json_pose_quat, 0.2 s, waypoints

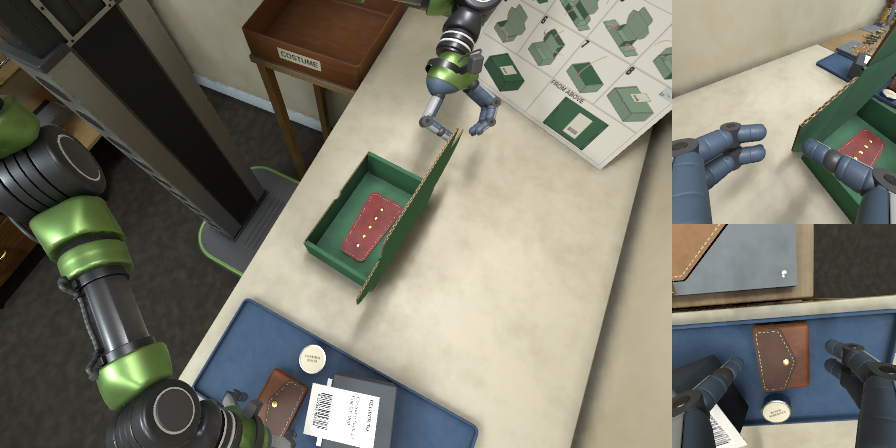R 520 -437 63, 0 0 -100, -100 -3 0, 88, tips 0 -53 145, 12 52 146, -12 52 147. L 617 159 168, 59 -59 -56, -71 -71 0, 34, tips 0 26 129, 12 -25 130, -12 -25 130. Base. Camera 628 -262 706, -25 28 -93, 87 48 -9
{"right": {"position": [0.520, -0.437, 0.063], "rotation": [0.000, -0.719, 0.695, 0.003], "gripper": 0.088, "thumb": [0.000, -0.053, 0.145], "index": [0.012, 0.052, 0.146], "middle": [-0.012, 0.052, 0.147]}, "left": {"position": [0.617, 0.159, 0.168], "rotation": [0.179, 0.816, -0.337, 0.434], "gripper": 0.034, "thumb": [0.000, 0.026, 0.129], "index": [0.012, -0.025, 0.130], "middle": [-0.012, -0.025, 0.130]}, "base": [0.000, 0.000, 0.000]}

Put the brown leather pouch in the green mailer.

{"right": {"position": [0.520, -0.438, 0.035], "rotation": [0.000, -0.720, 0.694, 0.001], "gripper": 0.087}, "left": {"index": [0.012, -0.025, 0.131], "middle": [-0.012, -0.025, 0.131]}}
